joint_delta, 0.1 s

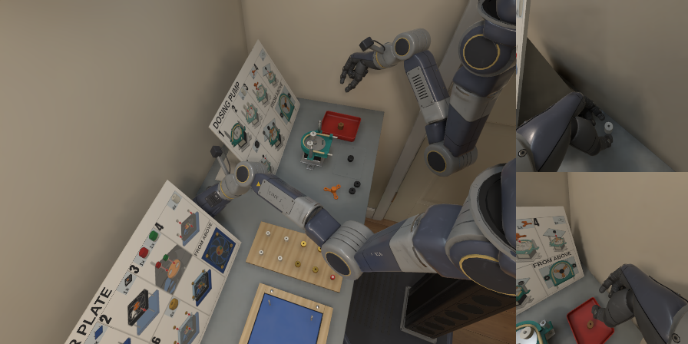R joints 36 -3 7 129 12 -84 24, 371 -379 988, 35 24 -91, 57 -82 0, 15, tips 15 26 124, 15 68 126, 6 43 74, -10 40 66, -21 39 60. L joints -15 35 -9 49 -39 -55 116, 680 100 845, 53 -25 -81, -43 -90 0, 17, tips 15 -24 124, 15 -69 125, 6 -43 74, -10 -40 66, -21 -39 60. Torso joints 654. Base. Camera 263 444 1635, 30 -51 -81, -92 -39 -9

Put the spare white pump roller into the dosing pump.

R500500500500501500500499t500500500i500500500m500500500r500500500l500500500 L501524497432485536533499t500500500i500500500m500500501r500500500l500500500 B500500500
